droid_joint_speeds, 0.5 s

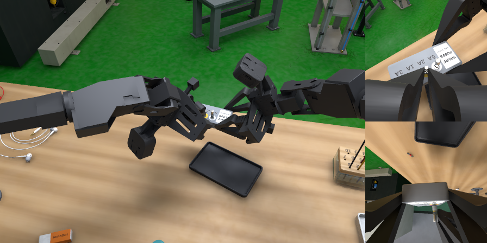R joints 28 10 112 70 35 -101, 437 -145 134, 27 76 -60, -96 27 -8, 46. L joints 63 41 54 -25 45 -152, 425 -99 151, 57 -44 -69, -68 -73 -10, 4. Camera -37 -131 595, 70 11 -71, 13 -99 -2

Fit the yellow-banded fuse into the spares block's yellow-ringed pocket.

[0.01, 0.00, 0.00, 0.00, 0.00, 0.00, 0.46, 0.00, 0.00, 0.00, 0.03, 0.02, 0.00, 0.71]
